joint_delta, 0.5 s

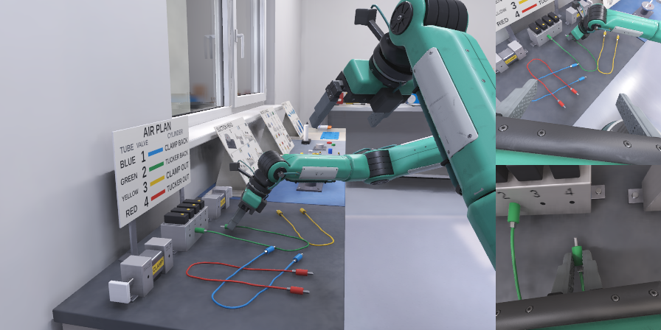R joints 67 14 -65 66 -137 68 34, 826 -50 26, 55 13 -82, 23 -97 0, 13. L joints 64 59 -19 125 -84 88 9, 499 252 364, 50 -57 -65, -77 -63 -4, 110. Torso joints 485. Camera 451 945 430, 30 -93 -21, -95 -31 -1

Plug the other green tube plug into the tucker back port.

R529579532546543548485487
